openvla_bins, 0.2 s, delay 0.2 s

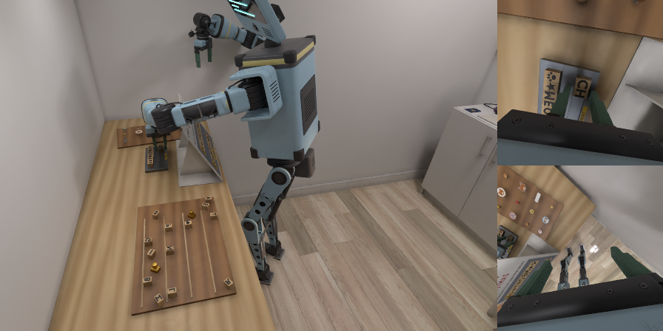R -239 -558 1707, -2 83 56, 40 -50 77, 110. L -440 -92 1584, -2 83 55, 97 -13 22, 36. Base. Camera 849, 2 -83 -56

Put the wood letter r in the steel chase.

128 128 128 128 128 128 255 126 130 104 128 116 121 84 128 128 128
